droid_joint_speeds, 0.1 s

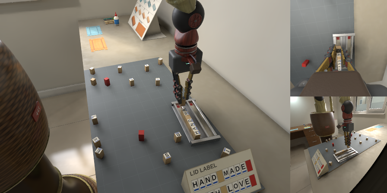R joints -4 43 32 77 0 24 -87, 666 50 103, 7 0 -100, 100 2 7, 17. Torso joints 416. Camera 443 -407 522, 14 75 -65, 98 -20 -2

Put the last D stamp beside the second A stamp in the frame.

[0.00, 0.01, 0.00, -0.01, 0.00, 0.01, -0.01, 0.90, 0.000]
